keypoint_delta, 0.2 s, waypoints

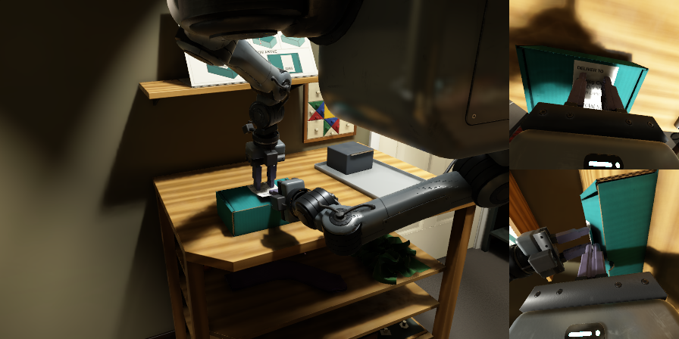R 43 422 887, -36 26 90, 10 97 -24, 0. L 13 422 958, -5 99 13, 93 0 37, 30. Base. Camera 1308, -1 37 93, 100 3 0

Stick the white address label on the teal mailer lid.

R500499500499488503502513497 L501506499504500501495500497 B500500500
